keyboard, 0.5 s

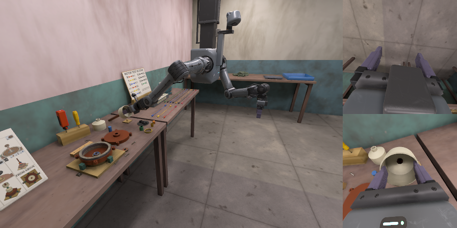R -361 442 1155, -78 45 44, 49 0 87, 71. L 682 502 1172, 0 100 0, -44 0 -90, 94. Base. Camera 1374, -1 38 93, 100 3 0

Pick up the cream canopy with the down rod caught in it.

R> d2 r8 s1 i3 j6 z23
